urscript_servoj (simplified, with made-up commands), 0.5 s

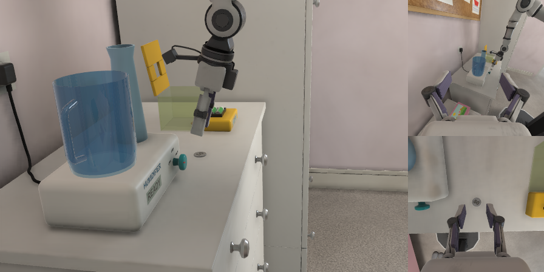R joints 116 -1 115 1 16 -1, 524 -244 871, 28 -1 -96, 1 -100 1, 44. L joints 148 66 100 34 -61 54, 520 368 1174, 36 -93 -8, -93 -37 4, 96. Torso joints 742. Camera 319 572 1143, 22 -92 -33, -97 -22 -6
right: servoj([2.0297, -0.0172, 2.0087, 0.0170, 0.2711, -0.0141])
right: rq_move(139)
left: servoj([2.5911, 1.1546, 1.7526, 0.5952, -1.0582, 0.9379])
left: rq_move(0)
set_torso([0.742])

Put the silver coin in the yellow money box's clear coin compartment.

right: servoj([1.9992, -0.0049, 1.9815, -0.0239, 0.2760, 0.0224])
left: servoj([2.5893, 1.1524, 1.7525, 0.5977, -1.0598, 0.9356])
